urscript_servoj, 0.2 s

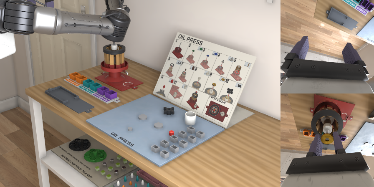R joints 72 31 -66 73 71 -98 36, 639 -233 233, 0 0 -100, 2 -100 0, 32. L joints 98 14 -81 113 101 -97 94, 378 -30 387, 0 0 -100, -12 -99 0, 94. Torso joints 461. Base. Camera -989 -1202 837, 80 41 -44, 46 -89 1
servoj([1.2582, 0.5460, -1.1577, 1.2701, 1.2420, -1.7179, 0.6217]) # right
rq_move(168) # right
servoj([1.7134, 0.2358, -1.4176, 1.9684, 1.7705, -1.6912, 1.6352]) # left
rq_move(0) # left
set_torso([0.461])
set_base([0.000, 0.000, 0.0000])

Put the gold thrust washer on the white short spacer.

servoj([1.2524, 0.5451, -1.1590, 1.2688, 1.2380, -1.7122, 0.6217]) # right
rq_move(254) # right
set_base([0.000, 0.000, -0.0004])
